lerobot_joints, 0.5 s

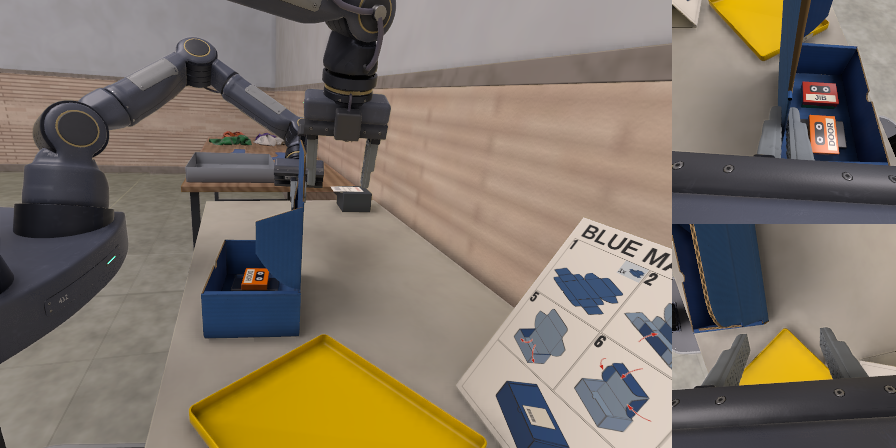R joints -8 46 18 61 -16 77 -65, 576 -40 287, -1 30 -95, 100 0 -1, 70. L joints 40 47 35 86 9 62 -107, 513 181 175, 0 -81 -59, -100 -1 0, 5. Torso joints 549. Base. Camera 524 -588 397, 9 94 -32, 100 -8 6
{"right_j1.pos": -7.6, "right_j2.pos": 45.8, "right_j3.pos": 18.5, "right_j4.pos": 60.8, "right_j5.pos": -15.5, "right_j6.pos": 76.8, "right_j7.pos": -65.4, "right_grip.pos": 63, "left_j1.pos": 40.4, "left_j2.pos": 47.0, "left_j3.pos": 35.3, "left_j4.pos": 85.5, "left_j5.pos": 9.2, "left_j6.pos": 61.6, "left_j7.pos": -107.5, "left_grip.pos": 4, "t1.pos": 549.0, "forward.pos": 0.0, "left.pos": 0.0, "turn_left.pos": 0.0}

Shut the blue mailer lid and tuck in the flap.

{"right_j1.pos": -26.1, "right_j2.pos": 63.3, "right_j3.pos": 12.3, "right_j4.pos": 31.3, "right_j5.pos": -24.0, "right_j6.pos": 100.0, "right_j7.pos": -57.8, "right_grip.pos": 63, "left_j1.pos": 40.5, "left_j2.pos": 47.0, "left_j3.pos": 35.4, "left_j4.pos": 85.5, "left_j5.pos": 9.2, "left_j6.pos": 61.7, "left_j7.pos": -107.5, "left_grip.pos": 0, "t1.pos": 549.0, "forward.pos": 0.0, "left.pos": 0.0, "turn_left.pos": 0.0}
